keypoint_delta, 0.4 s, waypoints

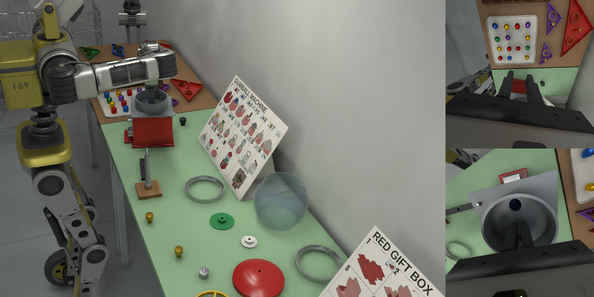R -229 861 1646, 0 100 0, -16 0 99, 7. L -330 718 1897, 0 100 0, 99 0 13, 26. Base. Camera 1024, 3 54 84, 100 -5 0

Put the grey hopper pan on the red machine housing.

R499503500499500507502500494 L500500500 B500500500
